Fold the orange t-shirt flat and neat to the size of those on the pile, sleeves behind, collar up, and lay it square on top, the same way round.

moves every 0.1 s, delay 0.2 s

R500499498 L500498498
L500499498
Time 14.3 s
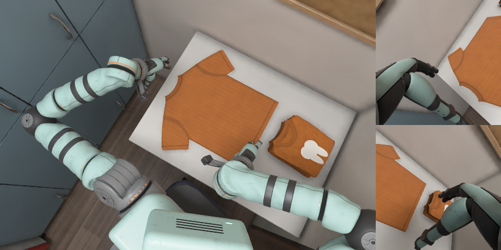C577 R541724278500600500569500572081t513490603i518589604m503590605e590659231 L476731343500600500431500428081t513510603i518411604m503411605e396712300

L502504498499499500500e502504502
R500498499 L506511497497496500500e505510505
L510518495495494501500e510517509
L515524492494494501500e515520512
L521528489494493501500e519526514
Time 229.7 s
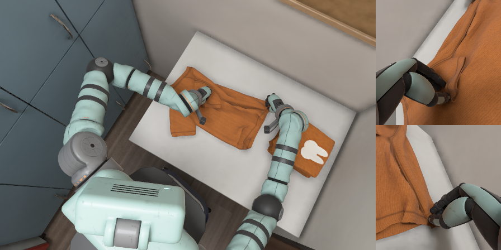C577 R579784334500599510480490597000t512531605i517543605m503543606e562745239 L516784341500600500438500421011t512475605i518452606m504451606e431728346

R500502499t501503499m500497499 Lt500493499i500507498m500506499
Rt502516495i499492497m501493497 L500501500t500498500m500506500
R500502499t504528487i498485493m501488494 Li500505499m500506500
R500501499t505536480i497480488m502485491 Lt500499499m500505500
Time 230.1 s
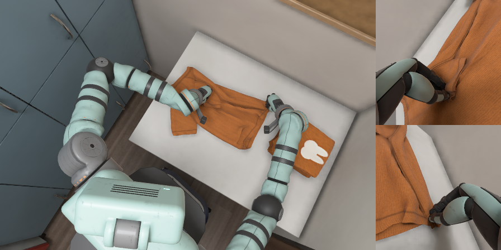C577 R579784334500599510480490597000t512532605i517539604m503542607e562745239 L517784341500600500438500421003t512473605i518458605m503457605e432728346

Rm501485491 Lt501488497m500502498
Lt502474491i498511495m501506496
Lt504464483i497517490m501510493
R500501499 Lt505463481i497520489
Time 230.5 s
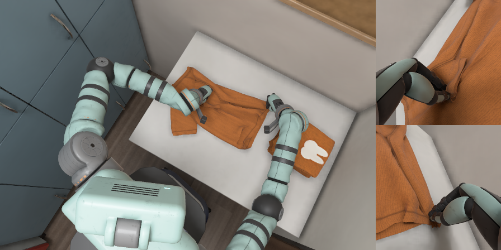C577 R579784334500599510480490597000t510535604i517535603m502542607e562745239 L517784341500600500438500421000t513472605i518461605m504459605e432728346

Li497520488m500511494
Li497521488
Lt505465481
hold
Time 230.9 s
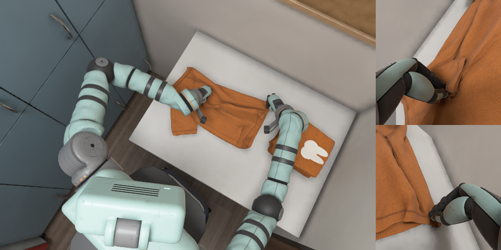C577 R579784334500599510480490597000t510536604i517535603m502542607e562745239 L517784341500600500438500421000t512470605i518459605m504460605e432728346

R500500499 L500497501
R500499500501500500500 L500492503t505465481
R500498500 L501488505
R501497500501500499500 L501484506
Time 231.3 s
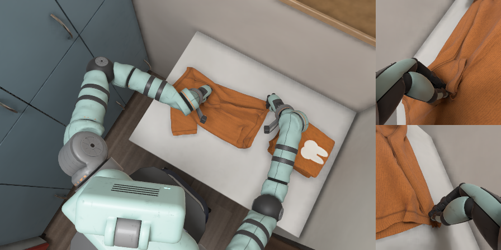C577 R579784335500599511480490597000t510536604i517535603m502542607e562745239 L517783342500600500438500421000t512469605i518459605m504461605e431727346

R501495500502501499500 L501480507
R500494500502501499500 L501479509
R501494500502501498500 L502481511501500499500
R501494500503501498500 L503482513503500498500
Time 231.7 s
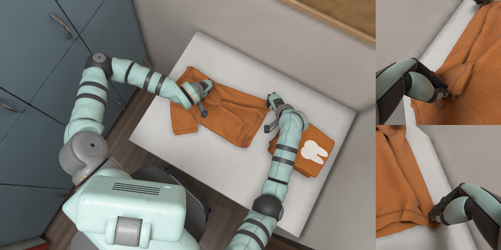C577 R579783336502599513480488597000t510536604i517535603m502542607e562745239 L517776346500600500438500421000t512469605i518459605m504461605e431722348

R501494500 L503483514504500498500
R501494500502501499500 L503483515504500498500
R501494501502501498500 L503485516504499498500
R500494501502500498500 L503487516504500498500
